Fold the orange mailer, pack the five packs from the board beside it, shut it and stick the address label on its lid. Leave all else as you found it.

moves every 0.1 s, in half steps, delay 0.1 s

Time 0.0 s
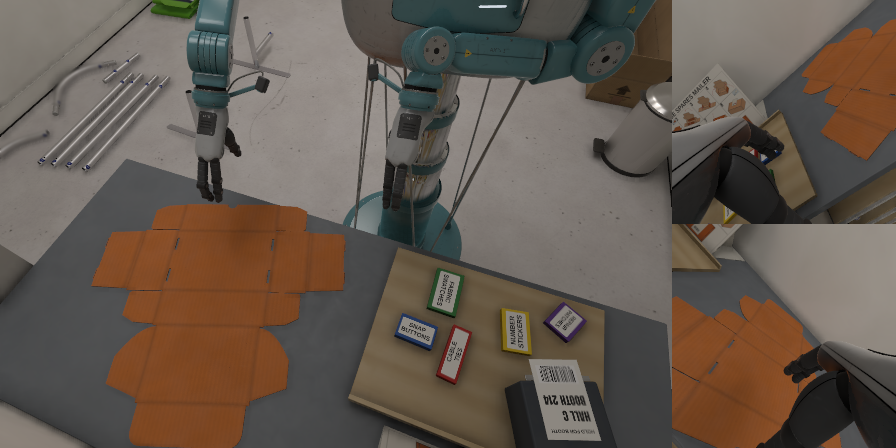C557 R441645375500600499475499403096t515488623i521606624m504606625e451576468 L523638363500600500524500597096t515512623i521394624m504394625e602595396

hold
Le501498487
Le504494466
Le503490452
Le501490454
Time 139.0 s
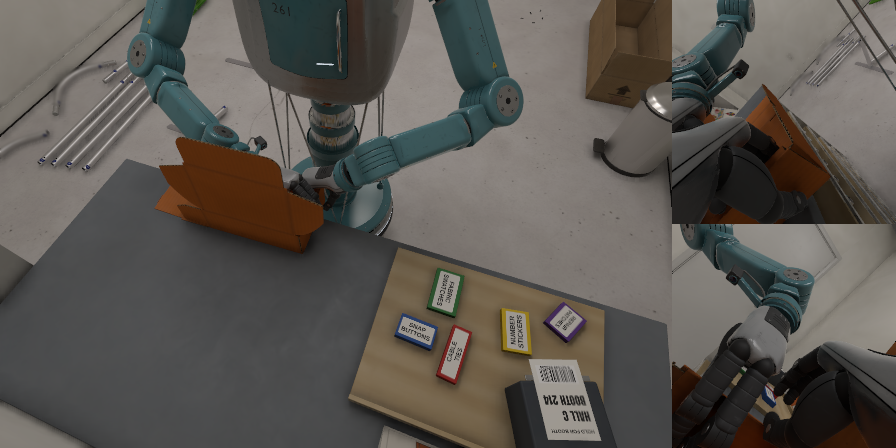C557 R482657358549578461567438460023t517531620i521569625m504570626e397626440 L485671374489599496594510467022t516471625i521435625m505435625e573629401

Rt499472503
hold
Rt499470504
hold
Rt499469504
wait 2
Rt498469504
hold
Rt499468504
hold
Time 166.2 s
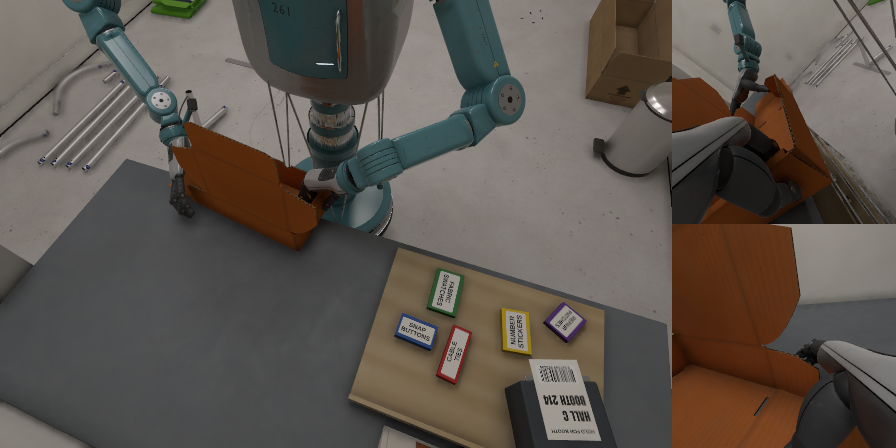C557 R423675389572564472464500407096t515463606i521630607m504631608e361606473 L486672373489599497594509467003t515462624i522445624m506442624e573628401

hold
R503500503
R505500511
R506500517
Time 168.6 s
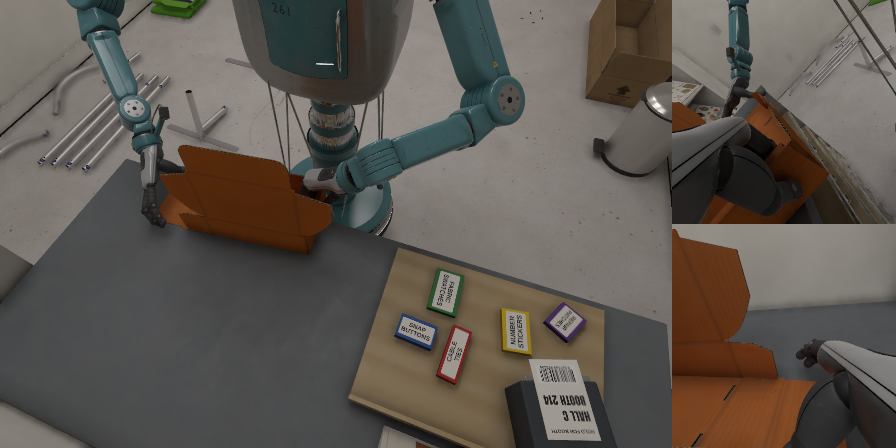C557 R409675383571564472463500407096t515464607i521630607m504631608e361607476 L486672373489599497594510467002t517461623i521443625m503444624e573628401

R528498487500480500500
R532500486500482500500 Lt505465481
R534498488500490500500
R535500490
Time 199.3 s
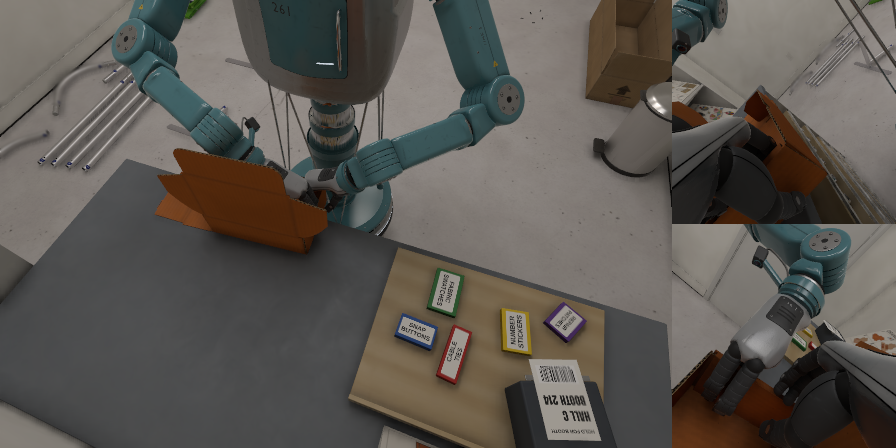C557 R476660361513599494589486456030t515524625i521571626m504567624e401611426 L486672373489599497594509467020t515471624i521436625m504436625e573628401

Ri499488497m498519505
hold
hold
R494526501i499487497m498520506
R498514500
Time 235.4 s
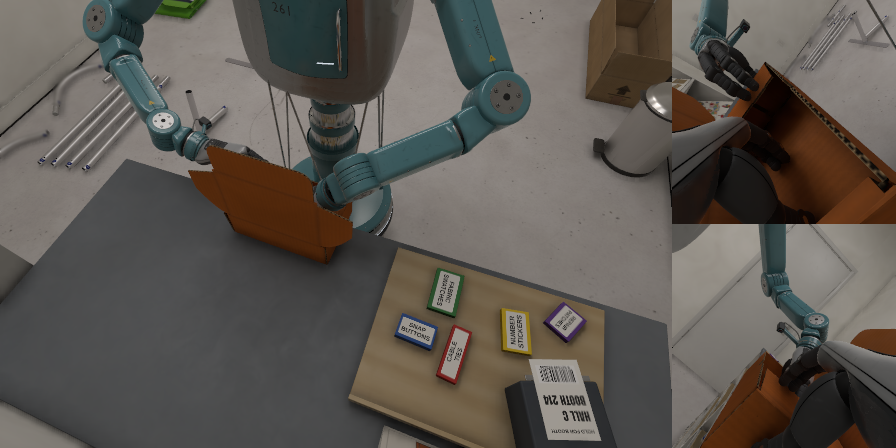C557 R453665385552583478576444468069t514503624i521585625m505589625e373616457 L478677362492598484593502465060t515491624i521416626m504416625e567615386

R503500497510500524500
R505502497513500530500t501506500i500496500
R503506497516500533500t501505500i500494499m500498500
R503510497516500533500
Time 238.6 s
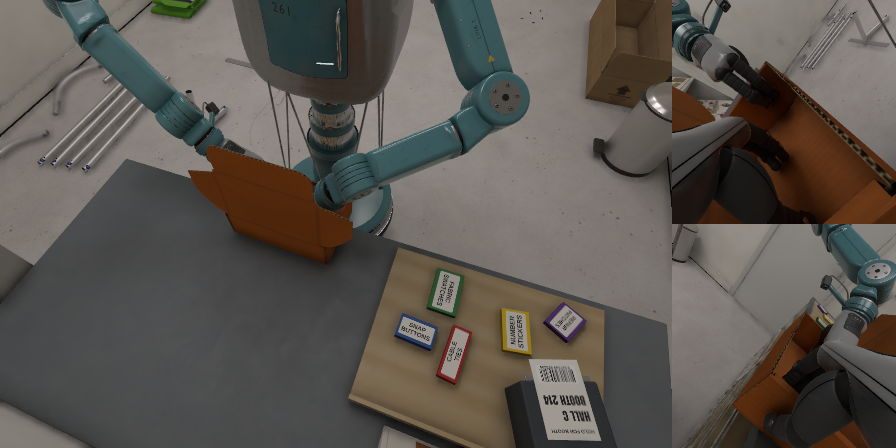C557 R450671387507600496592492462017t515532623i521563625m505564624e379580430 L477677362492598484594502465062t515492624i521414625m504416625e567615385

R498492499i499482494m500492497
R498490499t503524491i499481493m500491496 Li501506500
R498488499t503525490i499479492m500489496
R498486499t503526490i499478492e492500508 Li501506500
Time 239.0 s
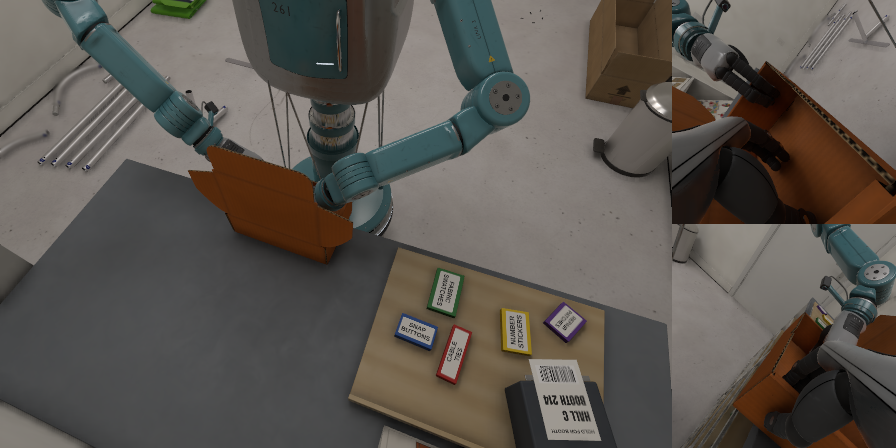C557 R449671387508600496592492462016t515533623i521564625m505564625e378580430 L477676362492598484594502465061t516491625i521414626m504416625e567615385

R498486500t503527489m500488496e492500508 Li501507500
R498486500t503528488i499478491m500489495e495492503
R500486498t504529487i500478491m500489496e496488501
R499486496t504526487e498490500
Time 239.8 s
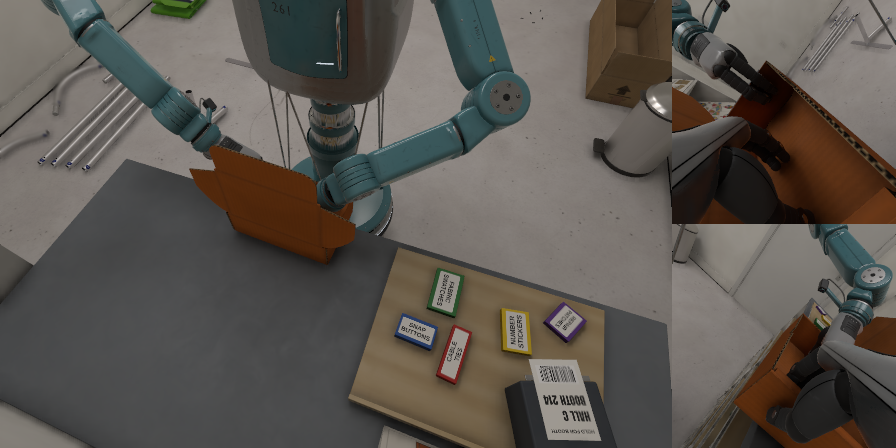C557 R449669387507600496592492462004t515539623i520557624m504558624e377580432 L477676362490598485593504465057t515488624i521416625m504416625e567615386

R501498498t505533483i500476488m501489495 Lt500493500i500510500m500509500
R501502498 L508518500t500488500i500512500m500512500
R501506498t505534481i499475487m500488494 L508486500m500512500
R500506498 L500452500t501495500m500505500
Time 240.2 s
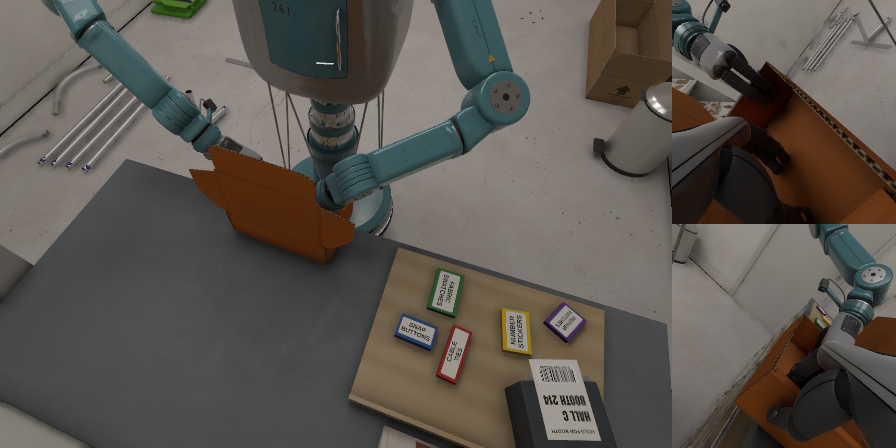C557 R449670387508600496592491462003t515539623i521557625m504557624e377580432 L477676362491598485593503465048t514484624i521418625m504424625e567615386

R499506502 L474432504502498501500t500498500m500503500
L453436511509498504500t501495499i500505499m500502499
L442446516514498505500t502478494i500515496m500508498
L436452516514496505500t500501500i500500501m499500500
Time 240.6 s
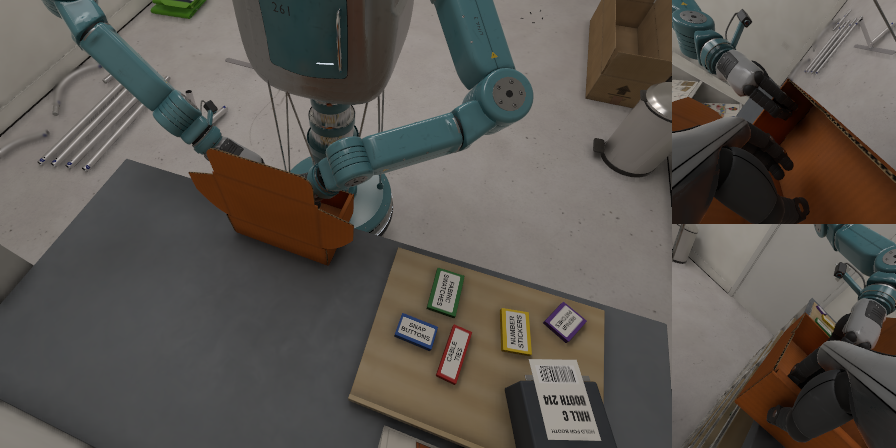C557 R449670387508600496592491462003t515539623i520557625m504557624e377581432 L471663364491599489594505466028t516474624i521431625m504431625e563612382

L432458518512496505500t500491498i500506499m500504499
L429464521509496504500t499510503i500493502m500496501
L426480526505498503500
L431494529502500501500i500495501m500497501
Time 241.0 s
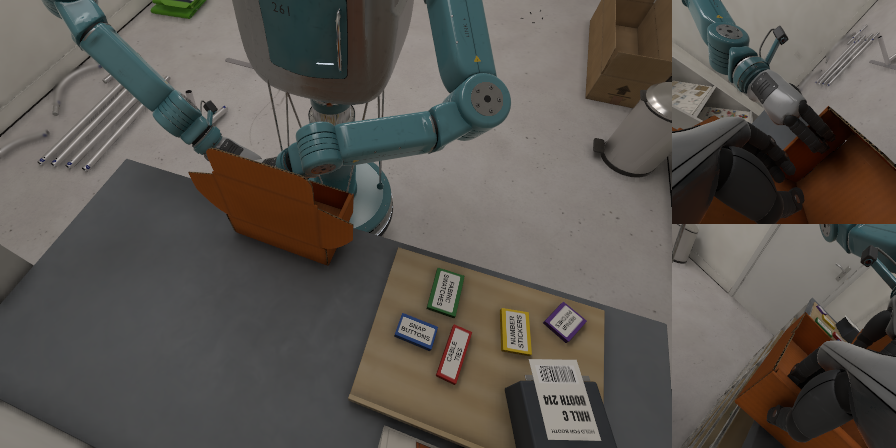C557 R449670387508600496592491462003t515539623i520557624m504557624e377581432 L458656367488599496594510469018t516468623i521436624m504434624e554612380

L459500518
L487500505
Lt500501500
hold
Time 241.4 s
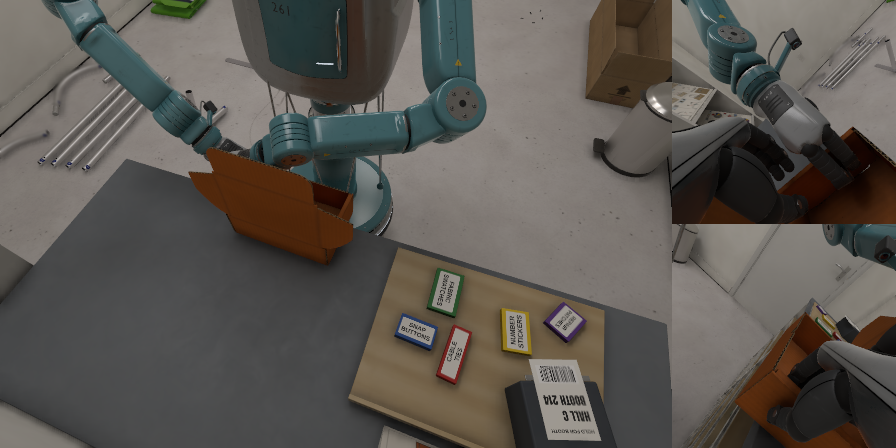C557 R449670387508600496592491462003t515539623i520557624m504557624e377581432 L449655371488599497594511469029t515475624i521431625m504431625e546613379

hold
Rm501487493
hold
R499500502
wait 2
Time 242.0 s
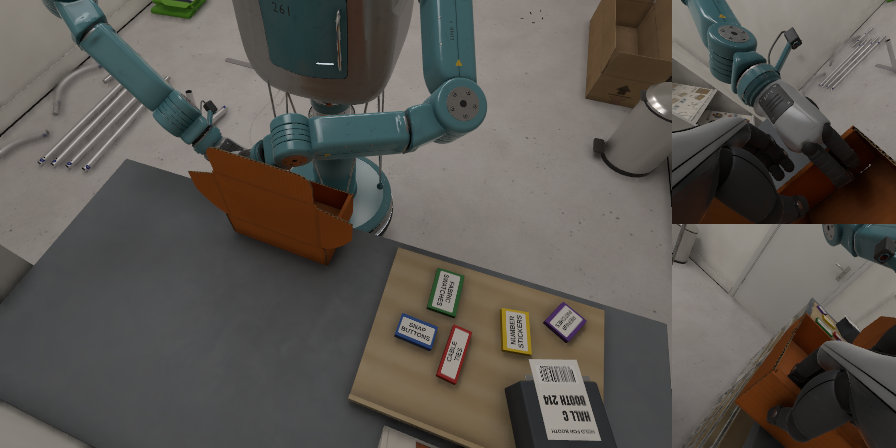C557 R449670387508600496592491462003t515539623i520557624m504557624e377581432 L449655371487599497594511469029t515475624i521431625m504431625e546613379

L500502500
L498514500
L498528499e496506501
L500528498
L501522498
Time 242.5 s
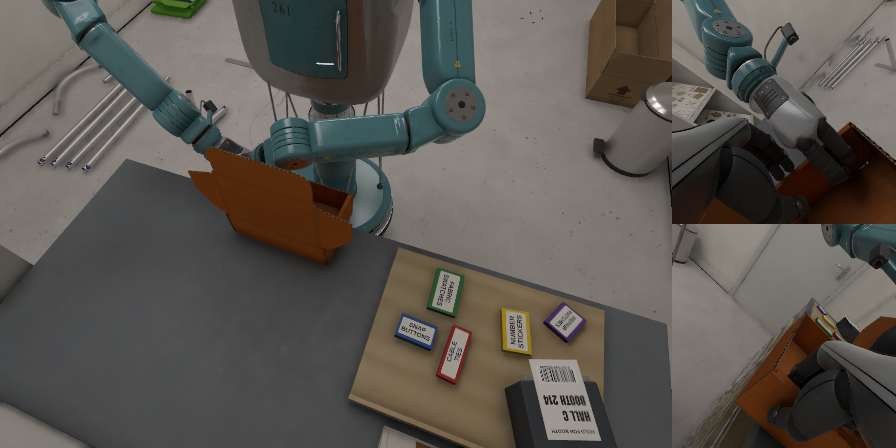C557 R449670387508600496592491462003t515539623i520557624m504557624e377581432 L449658371488599497594511469029t515475624i521431625m504431625e546614379

L505522497
L507530496
Li500499501
hold
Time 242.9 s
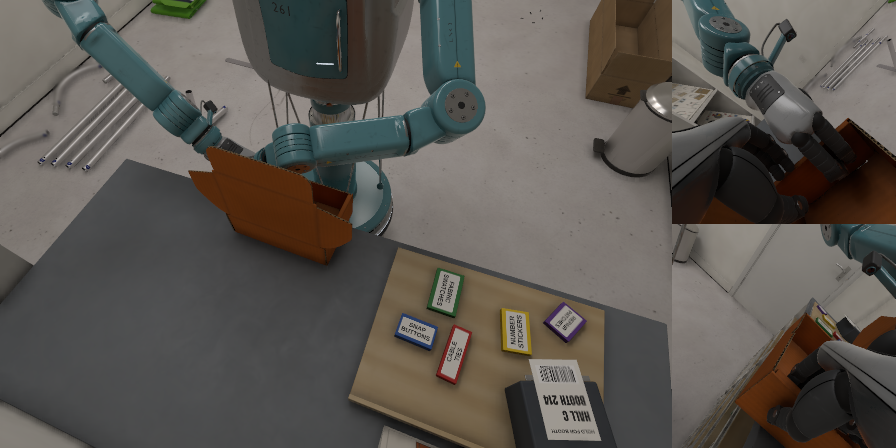C557 R449671387508600496592492462003t515539623i520557624m504557624e377581432 L449659371485599497594513469029t515475624i521432625m504431625e546615380

L507528496499500494500
hold
Li500498501
Rt503526488i500481491m501490495 L506530499
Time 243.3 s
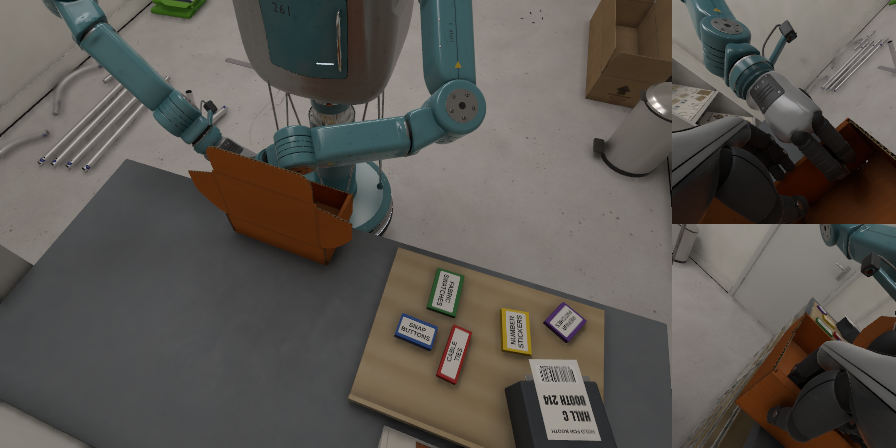C557 R449671387508600496592492462003t515539623i520557624m504557624e377581432 L449659371484599498594514468029t515475624i521431625m504431625e546615380

Rt501509497i500493498m500496499
Rt500499500i500501500m500501500 L506532499
Rt500499500i500501500m500501500 Li499498502
Rt500499500i500502500m500502500 L508534498
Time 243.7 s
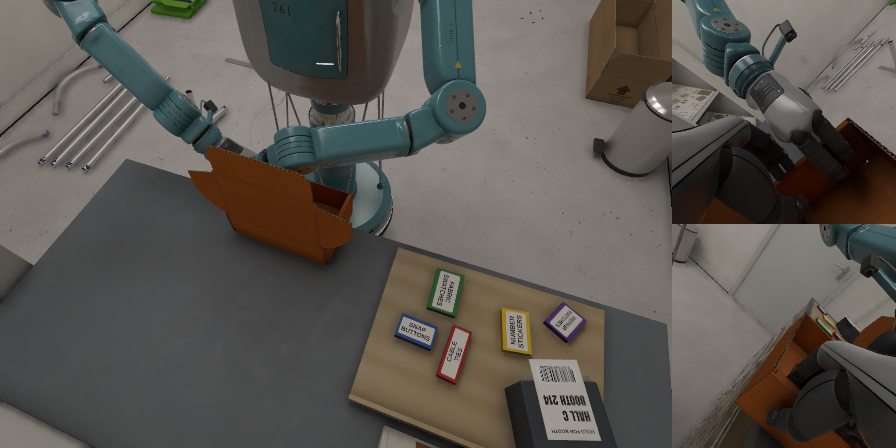C557 R449670388508600496592492462007t514536624i520558625m503558624e377581432 L449659371484599498594515469029t515475624i521431625m504431625e547615380

Rt501499500i500502500m500502500 L507536496
Rt501494500i500505500m500505500 L507538496
Rt501493500i501505500m500505500
Rm501503501
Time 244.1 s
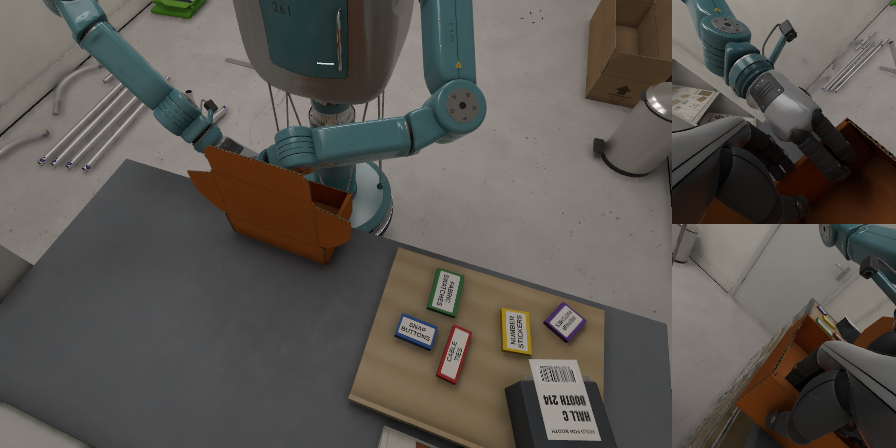C557 R449670388508600496592492462012t514534624i520561625m503561624e377581432 L449659371483599498594515469030t515475624i521431626m504431625e547615380

Rt500498500m501502501
hold
hold
Li500501500
hold
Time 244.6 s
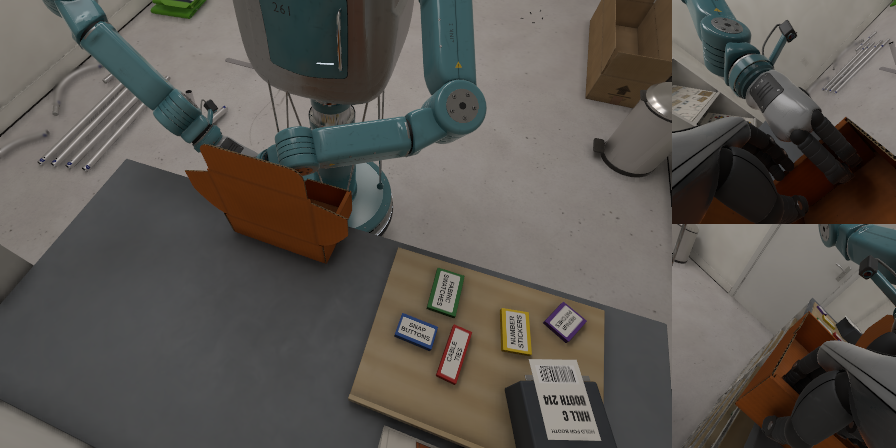C557 R449670388508600496592492462021t515529624i521564625m504565625e377581432 L449659371483599498594515468030t515475624i521429626m504431625e547615380

R497502495
hold
hold
hold
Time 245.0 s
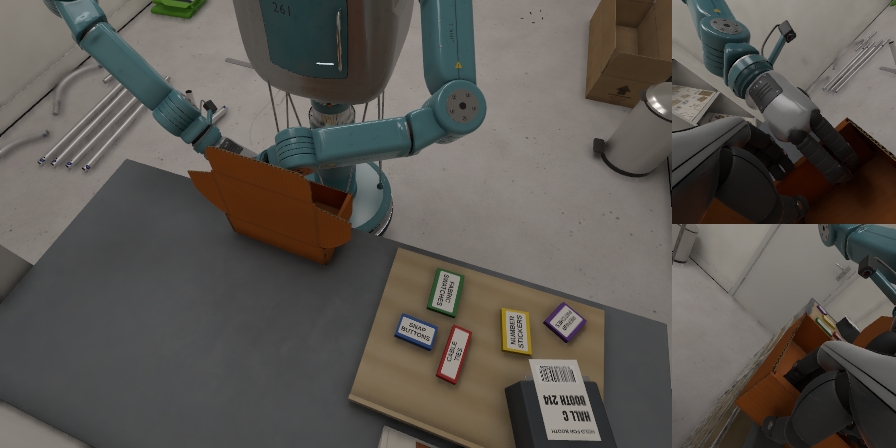C557 R449670387508600496592492462021t515529624i521564625m504565625e377581432 L449659371483599498594515469029t515476624i521431625m504431625e547615380

L504526499
L502518500i501499501
L500508500
L502498500
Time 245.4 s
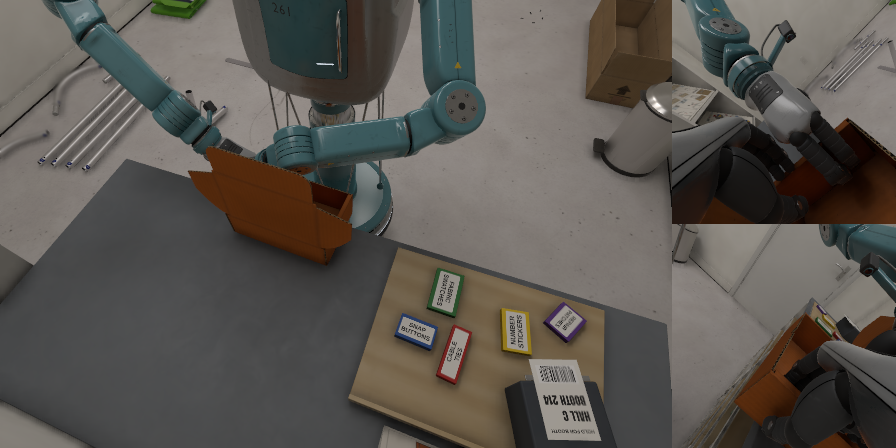C557 R448671387508600496592492462021t515529624i521564625m504565625e377581432 L449659371485599498594514469029t515476624i521432625m504431625e546615380

L516474498
L536454495
L562458491i499500500
L578474489
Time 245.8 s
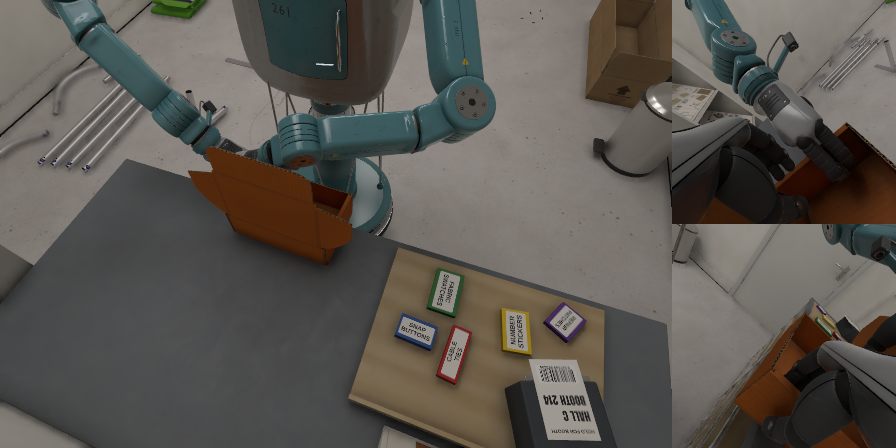C557 R448670387508600496592491462021t515529624i521564625m504565625e377581432 L454653370487599497594511469030t515476624i522430626m504431625e550612379

L586484489
L582486488
L551492492
L518498498
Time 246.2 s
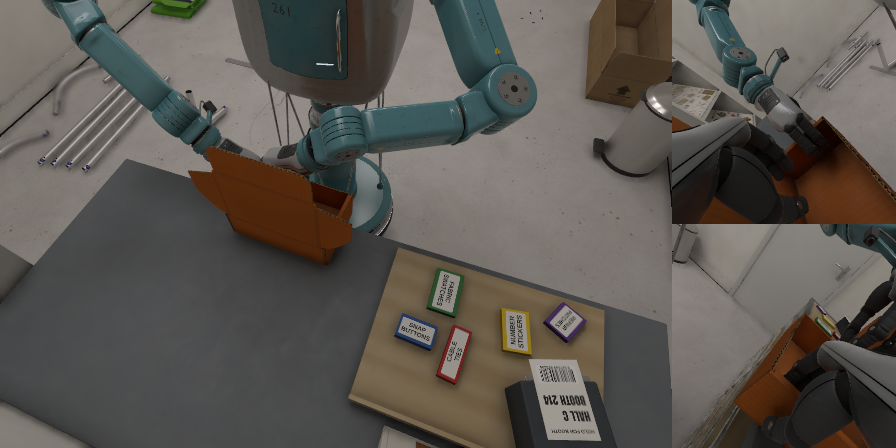C557 R448670387508600496592492462021t515529624i521564625m504565625e377581432 L472649368487599496594511469030t515476624i521430626m504431625e567608381

hold
hold
L532504496501504498500t500503500i500498499m500497500
L562508493503506495500t500505500i500496499m500495500e544484512
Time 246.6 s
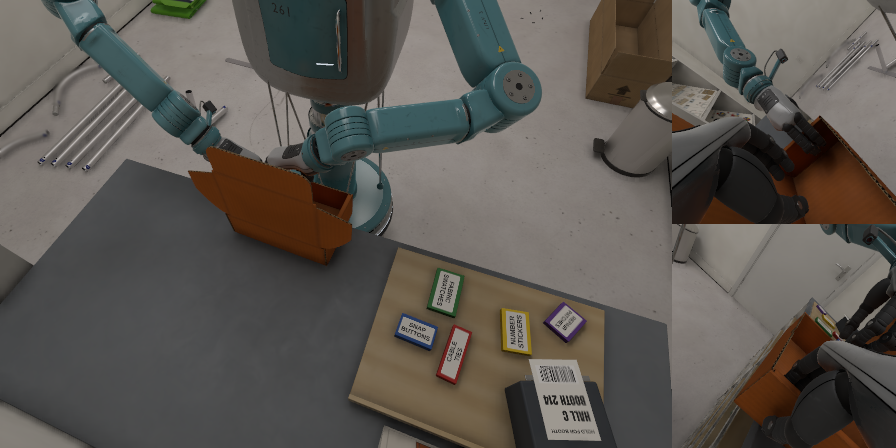C557 R448670387508600496592491462021t515529624i521564625m504565625e377581432 L474649368488599497594511468031t515476624i521430626m504430625e569608382

L576510490505506495500i500496500e551480514
L576510490505508495500
L576512490505508495500
L572516493505506495500
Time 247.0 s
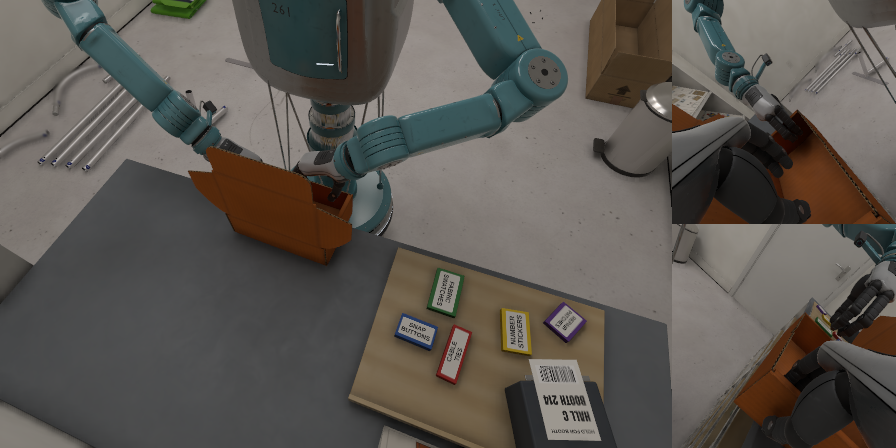C557 R448671387508600496592492462021t515529624i521564625m504565625e377581432 L491651366491600501593508463039t515480624i521426626m504426625e579604386

L554536495503504495500
L532558496501504498500
L514572497501502498500
L504572499
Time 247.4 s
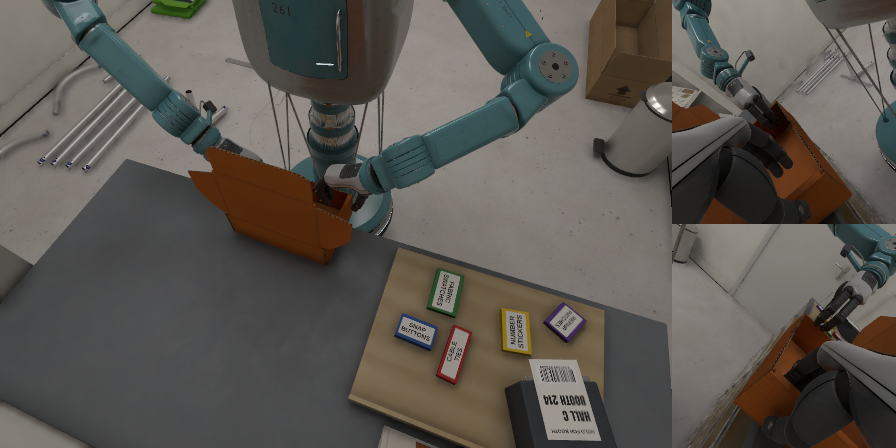C557 R448670387508600496592492462021t515529624i521564625m504565625e377581432 L499660365493600503592507461039t515480624i521426626m504426625e583605388

L500546502
hold
hold
hold
hold
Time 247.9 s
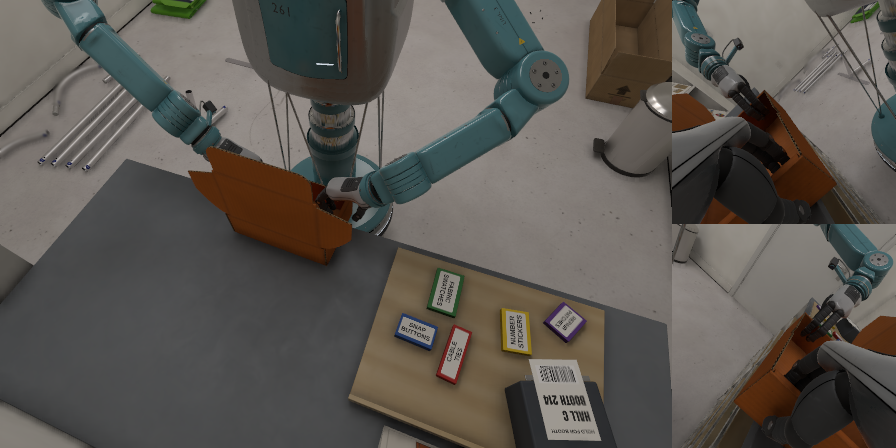C557 R448670387508600496592492462021t515529624i521564625m504565625e377581432 L499668365494600503592507461039t515480624i521426626m504426625e581609389

Rt500502500i500499500m500498500 Lt500496500i500504500m500502500
Rt500504500i500497500m500496500 Lt500494500i500506500m500504500
Rm500495500 Lt500494500i500506500m500504500
Rt500503500i500496500m500495500 Lt500495500i500506500m500504500
Rt500503500i500496500m500495500 Lt500496500i500506500m500504500
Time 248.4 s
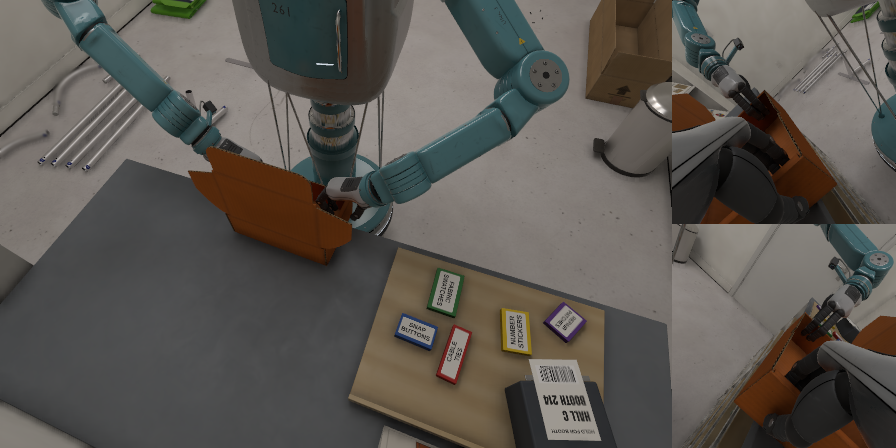C557 R448671387508600496592492462015t515532624i521562625m504561625e377581432 L499668365494600503592507461030t515475624i521431626m504429625e581609389

Ri500496500m500495500 Lt500496500i500506500m500504500
Rt500503500i500496500m499500500 Lt500496500i500506500m500504500
Rt500501501i500496501m500501500 Lt500496500i500506500m500504500
Rt500498500 Lt500496500i500506500m500504500
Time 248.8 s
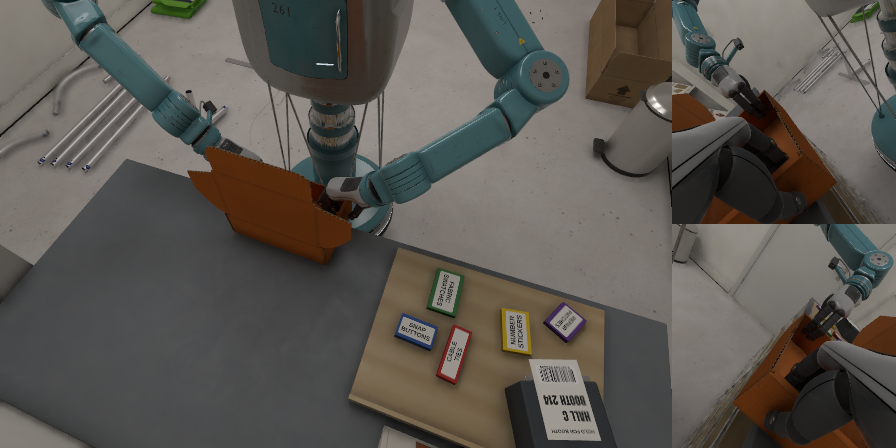C557 R448670387508600496592492462008t515534624i521558625m504557626e377581432 L499668365494600503592507461019t515471624i521438626m504434625e581609389

Rt501506498i500496498m500496499 Lt500496500i500507499m500504500
Rt502515495i500492496m500493498 Lt500495500i500507499m500504500
Rt502520493i499488494m500492497 L500502500t500495500i500501499m500505500
Lt499500500m500505500
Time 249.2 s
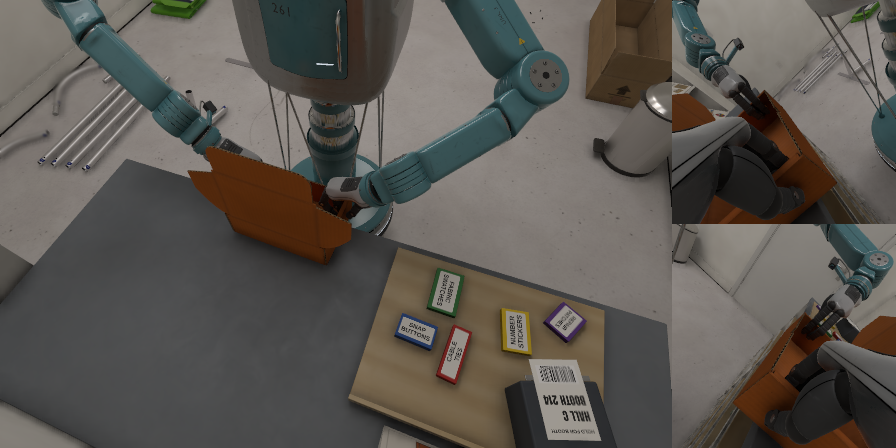C557 R448671387508600496592492462005t515536624i521556625m504556625e377581432 L499668365494600503592507461009t515466625i521444626m504440625e581609389

Rt502518493i499487494m501492496 Lt500500499m500505500
Lm500505500
Ri500488495 Lt501490497i500505498m500501499
Lt501482495i499510497m500503498
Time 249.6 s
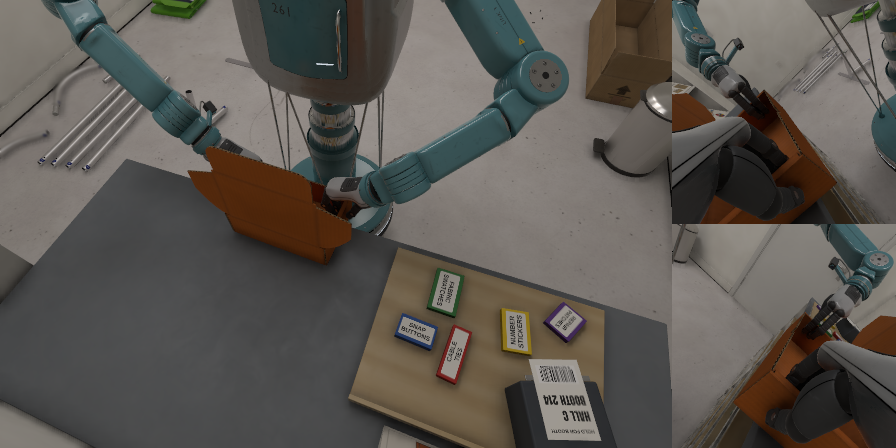C557 R448671387508600496592492462004t515537624i521556625m504556625e377581432 L499668365494600503592507461008t515466624i521443625m504444626e581609389

Lt502477492i499514495m500505497
Lm500506497
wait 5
R498500499 L496500499
R478500493 L476500495
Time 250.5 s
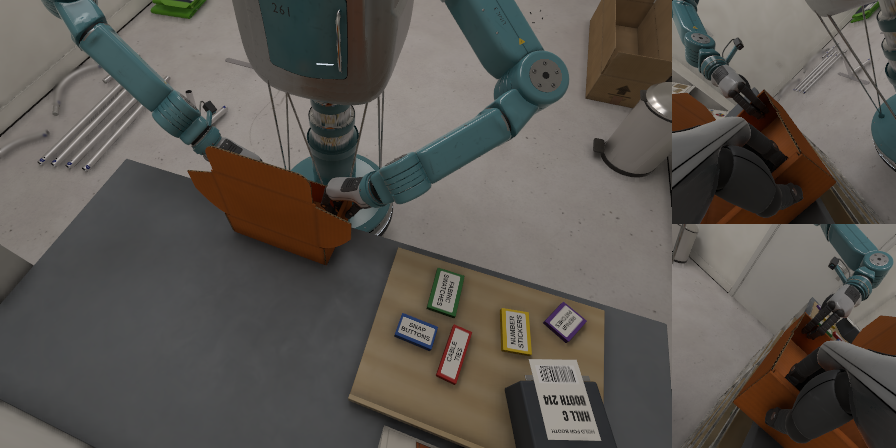C557 R448671387508600496592492462004t515537624i521556625m505556625e377581432 L499668365494600503592507461004t515463624i521444625m504443625e581609389

R456500488500498500500 L455500492500498500500
R444500489 L444500491
R443500487 L442500491
R443500487500498500500 L444500489500498500500e454504480
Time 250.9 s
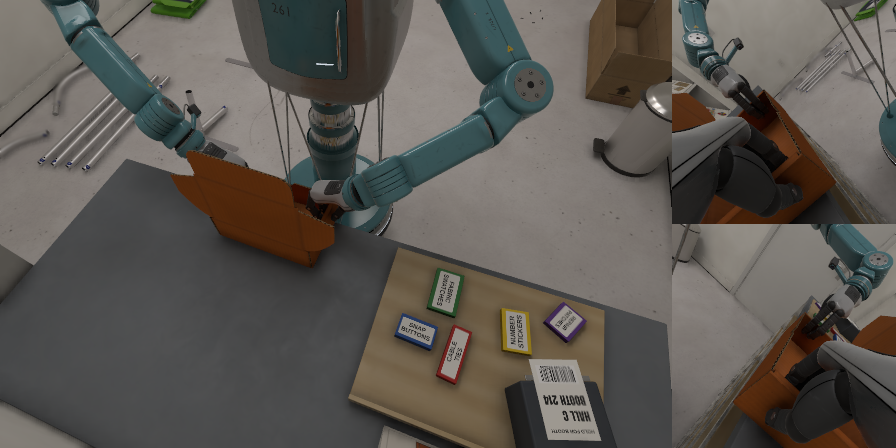C557 R439670385508600496592492463004t515537624i521556625m505556625e373586437 L490668364494600503592507462004t515463624i521444625m504443625e575611387

R443500487 L444500491
R443500487500498500500 L444500491498498500500
R446500488 L446500490498498500500
R445500487500498500500 L446500488
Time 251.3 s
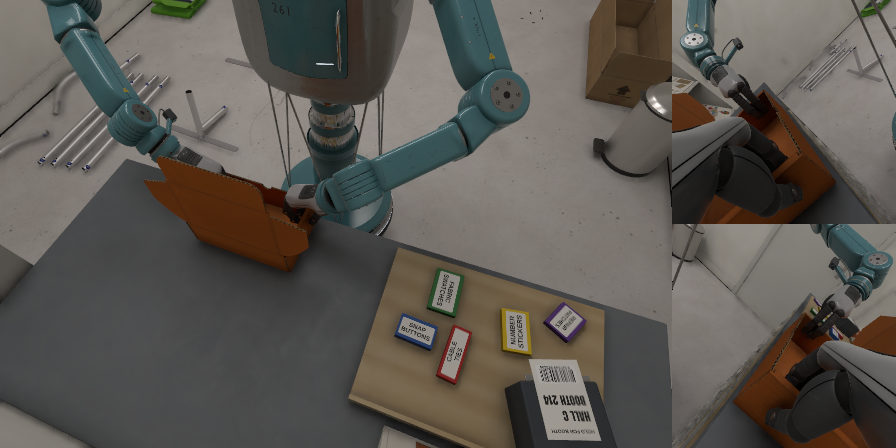C557 R426670382508600497593492464004t515537624i521556625m505556625e368590444 L477668361494600503593507463004t515463624i521444625m504444625e562613382

R443500487 L446500488500498502500
R443500487500498500500 L444500491
R445500487 L444500491500498500500
R445500487500498500500 L446500490
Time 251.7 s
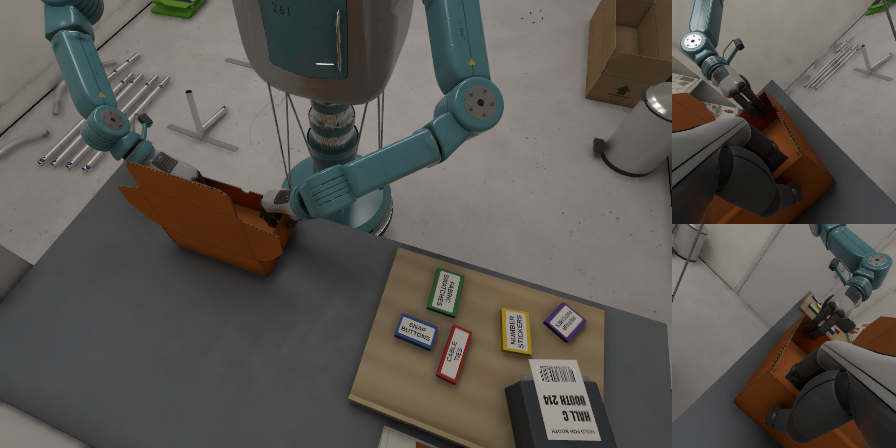C557 R415670379508600497593491465004t515537624i521556625m505556625e368592446 L466668359493600503593507464004t515463624i521444625m504444625e554614380

R448500488 L449500492498498500500
R467500492 L468500495
hold
L500500498
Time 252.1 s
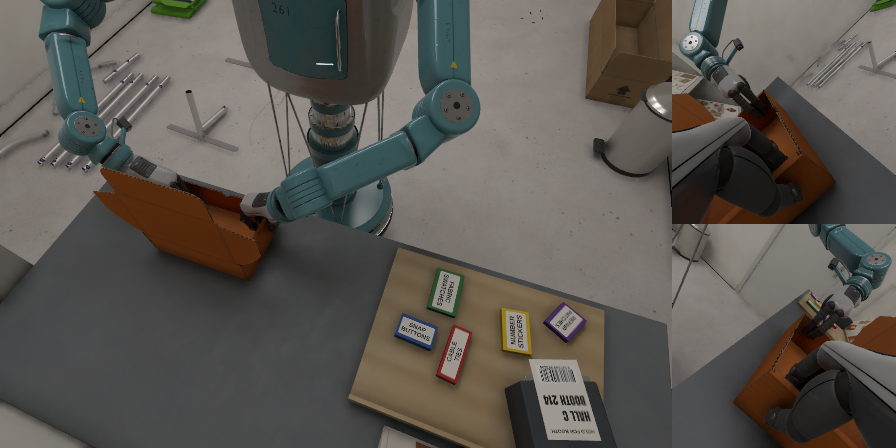C557 R406671377508600497594491466004t515537624i521556625m505556625e368594447 L458668358494600503593507465004t515463624i521444625m504444625e544614379

hold
R500500500
Rt501518493i499489496m500491496
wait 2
R502498501
hold
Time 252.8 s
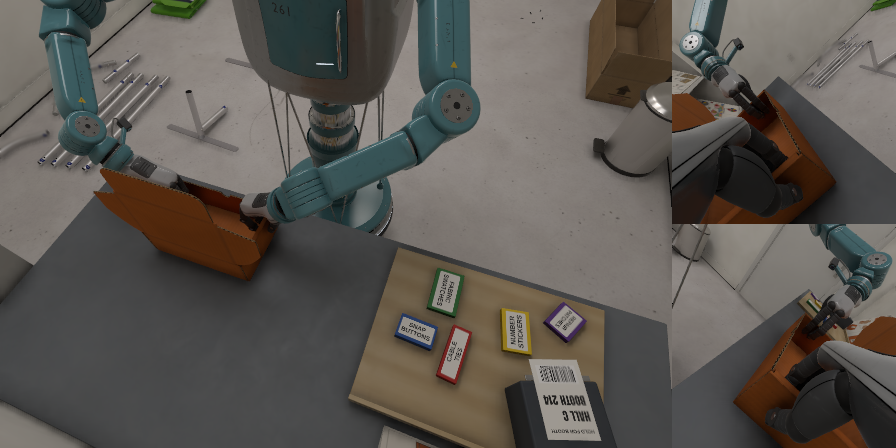C557 R406670377508600497594491466004t515537624i521556625m504556625e368594446 L458668357493600502593507465004t515463624i521444625m504444625e544614379

hold
hold
B501503500
B505512500
B509525500
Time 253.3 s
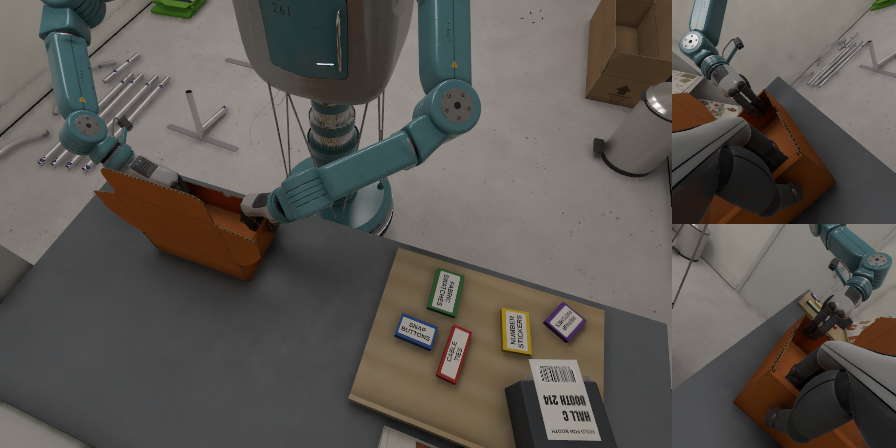C557 R407670377508600497594491466004t515536624i521555625m504555625e368593446 L458668357494600502593507465004t515463624i521444625m504444625e544614379

B514538500
B517547500
Lt502480493i499514494m501507497 B519553501
B520555501
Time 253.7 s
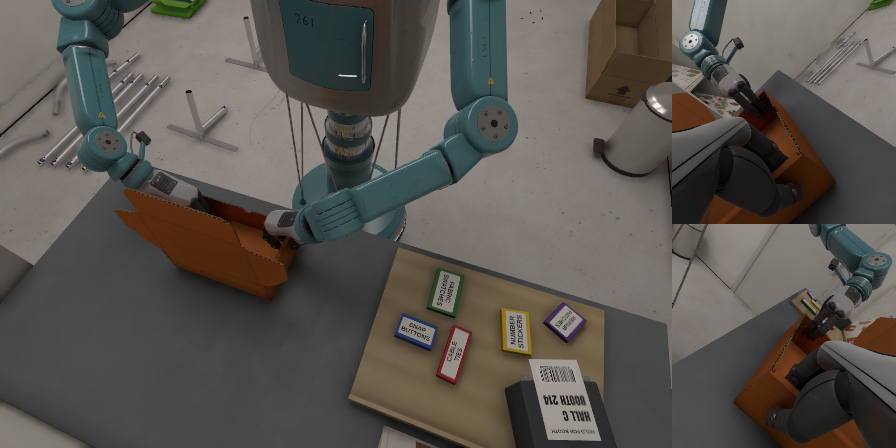C557 R422670364508600497594491466004t515536624i521555625m504555625e380593436 L473668345494600502593507465004t515463624i521444625m504444625e556614368

B520553500
B518549500
B515541500
B511530500
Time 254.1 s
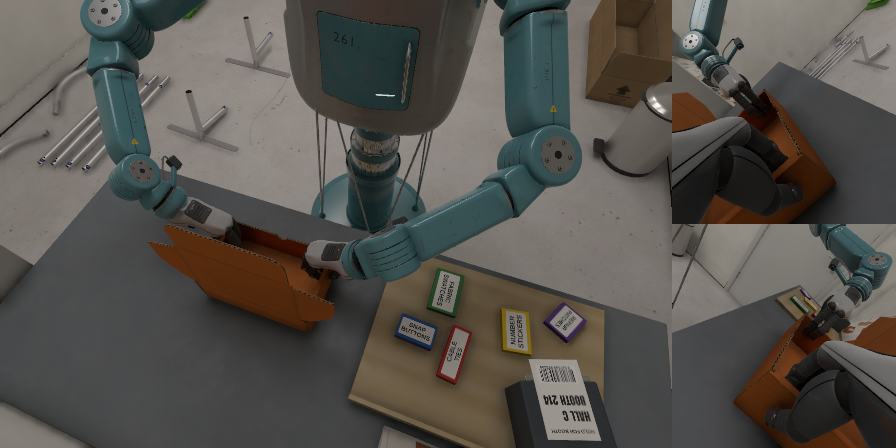C557 R441670348508600497594492466004t515536624i521555625m504555625e400593419 L492668328493600502593507465004t515463624i521445625m504444625e576614352

B507518500
hold
hold
hold
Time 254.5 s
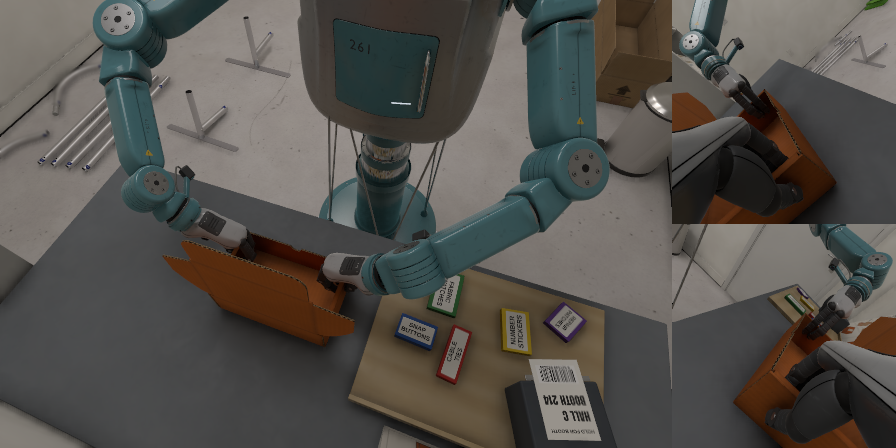C557 R446670343508600497594492466004t515536624i521555625m504555625e407593412 L497668323493600502593507465004t515463624i521445625m504444625e583614345

hold
hold
hold
hold
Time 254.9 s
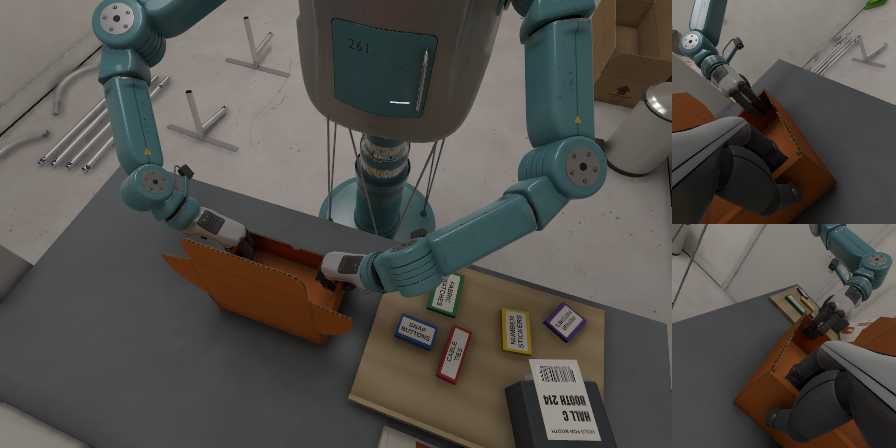C557 R446670343508600497594491466004t515536624i521555625m504555625e407593413 L497668324493600502593507465004t515463624i521445625m504444625e583614346

R500500500t500513496i499494498m500494497 Lt501487496i499509497m500504498
Rt500503499i500498499m500499499 Lt500497499i500502499m500501499
Rt500499500i500501500m500501500 Lt500501500i500499500m500499500
Rt500499500i500501500m500501500 Lt500501500i500499500m500499500
Rt500498500i500502500m500502500 Lt500502500i500498500m500498500
Rt500498500i500502500m500503500 Lt500502500i500498500m500497500
Rt500493500i500508500m500508500 Lt500506500i500493500m500493500
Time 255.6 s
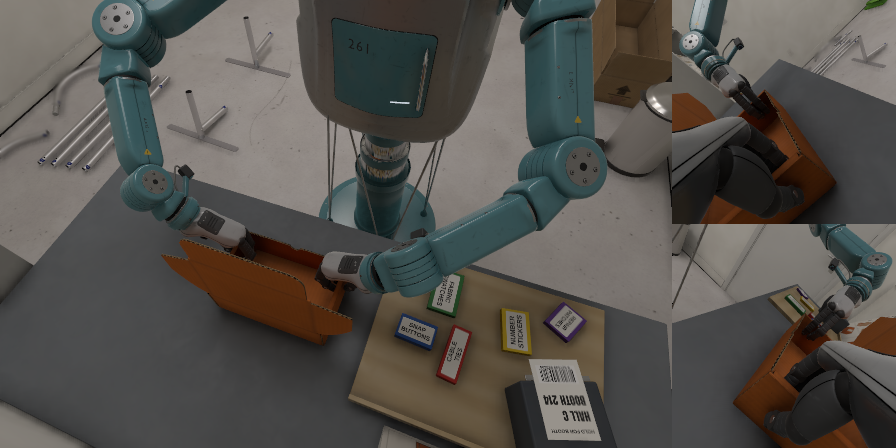C557 R446670343508600497594491466010t515533624i521558625m504558625e407593413 L497668324493600502593507465010t515467625i521442625m504441625e583614346

Rt500488500i500513500m500513500 Lt500511500i500488500m500489500
Rt500487500i500514500m500514500 Lt500515500i500484500m500485500
Rt500492500 Lt500517500i500483500m500483500
Lt500517500i500482500m500482500
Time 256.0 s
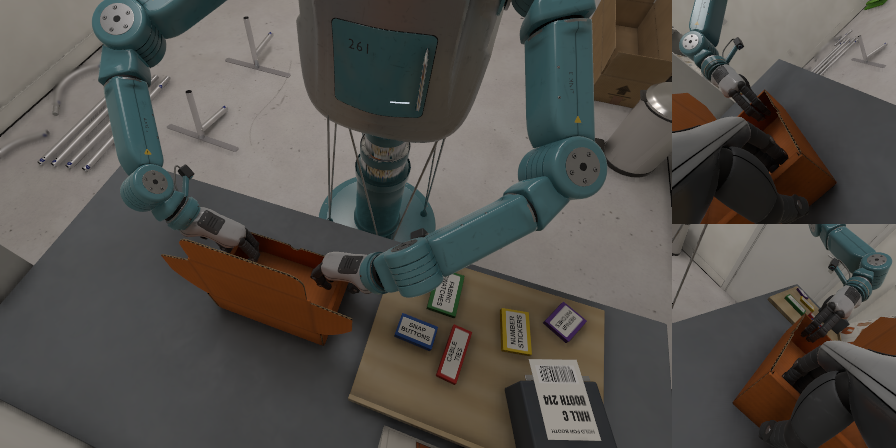C557 R446670343508600497594491466035t515521624i521571625m504572625e407593413 L497668324493600502593507465036t515479625i521428626m504428625e583614346

Lt500518500i500482500m500482500
Lt500513500i500487500m500487500
hold
hold
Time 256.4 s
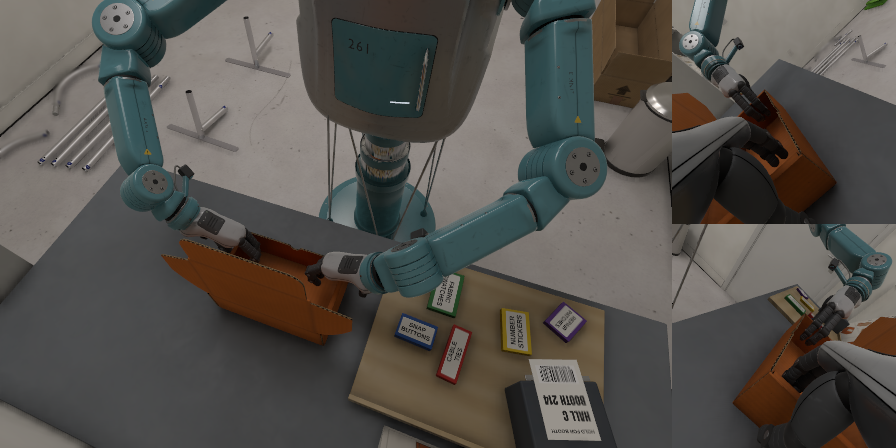C557 R446670343508600497594491466040t515519624i521574625m504574625e407593413 L497668324493600502593507465077t515499625i521407626m504407625e583614346

hold
R500486500 L500488500
R500448500 L502450500
R498414500500502500500 L512420499
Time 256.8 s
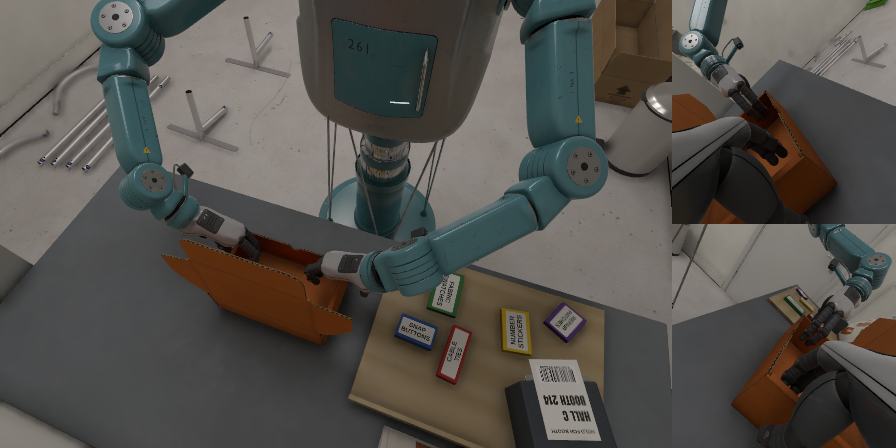C557 R446668343508600497594491466040t515519624i521574625m504574625e406593413 L497666324494600502593507465078t515500625i521407626m504406625e583614346

R488408503500512500500 L539426499500500498500
R476422504500524500500 L567450498
R468442504501532498500 L588478497499502496500
R466456504501536498500 L596498497
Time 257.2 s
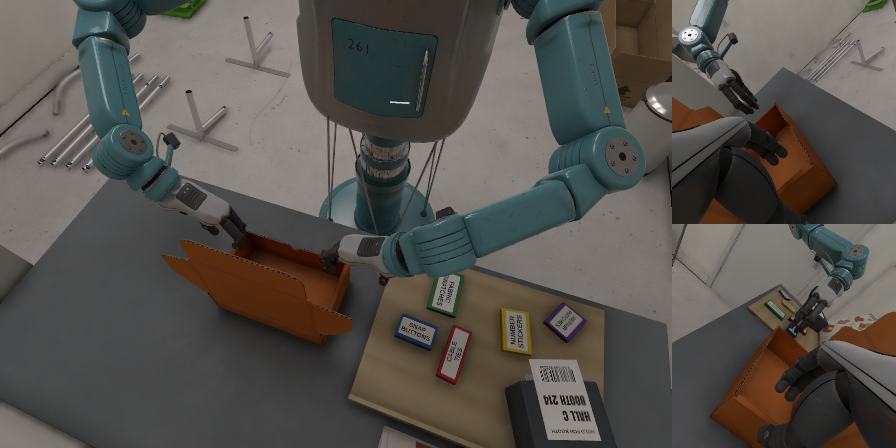C557 R442650344507600496589492455040t515519624i521574625m504574625e401582418 L507652323494600501594506465078t515500625i521407626m504406625e592608344

R462464505500538500500 L600506498499502496500e580486518
R462462503500538500500 L600504498499502496500
R462462505500536500500 L600504498501502496500
R462464505500536500500 L600506496501502496500
